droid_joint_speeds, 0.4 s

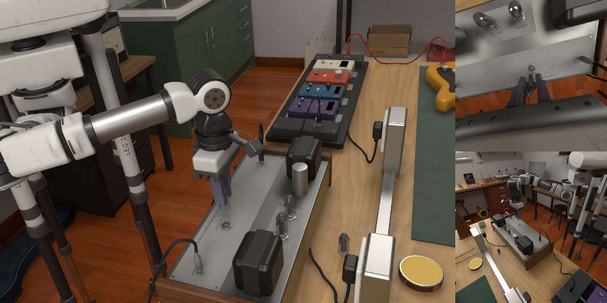R joints 19 106 -80 103 -72 95 42, 630 278 177, 0 0 -100, 71 -71 0, 20. Torso joints 622. Camera 1265 75 683, -81 28 -52, 39 91 -11

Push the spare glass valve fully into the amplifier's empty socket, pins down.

[0.03, -0.07, -0.09, 0.09, -0.09, -0.09, 0.02, 1.00, 0.000]
